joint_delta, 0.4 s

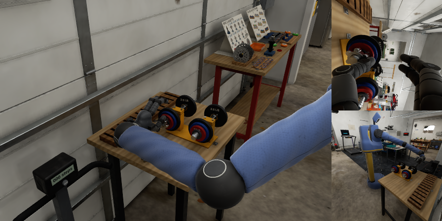R joints 69 8 99 81 36 64 -44, 328 -922 184, -94 -33 -1, 1 -5 100, 64, tips 0 -42 176, 15 45 178, -15 44 178. Torso joints 740. Base. Camera 985 -23 831, -52 -69 -50, -80 60 1

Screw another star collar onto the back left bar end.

R481494536489498505530503t500497500i500500500m500501500 B500500500
